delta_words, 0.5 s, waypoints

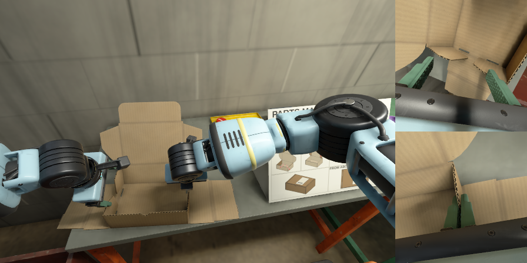R -35 494 349, -3 91 42, 100 0 8, 3. L -256 449 299, -3 92 39, 9 40 -91, 94. Base. Head -10 40. Camera 551, 0 64 77, 100 0 0

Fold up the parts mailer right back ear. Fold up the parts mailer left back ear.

R left 1 down 9 near 4 tipaway 6 close 3 L left 1 down 10 tipnear 4 cw 2 open 1 B500500500 E501500
